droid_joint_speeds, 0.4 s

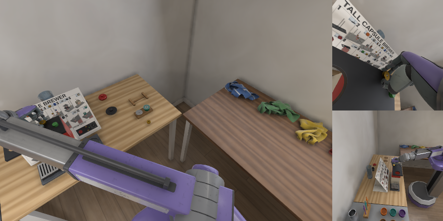R joints -39 96 235 -44 -85 49, 708 369 303, -2 -35 -94, 96 -27 8, 21, tips 14 29 121, 26 63 123, 4 67 124, -8 28 65, -17 31 57. Torso joints 717. Base. Camera 22 131 894, 55 -36 -75, -55 -84 0

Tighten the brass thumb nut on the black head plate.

[0.00, 0.00, -0.007, 0.01, 0.04, -0.04, 0.61, 0.002, -0.020, 0.001, -0.002, 0.034, 0.002, 0.002, 0.021, -0.002, 0.000, -0.001, 0.011, -0.002, 0.000, 0.010, 0.000, 0.000, 0.000, 0.000]
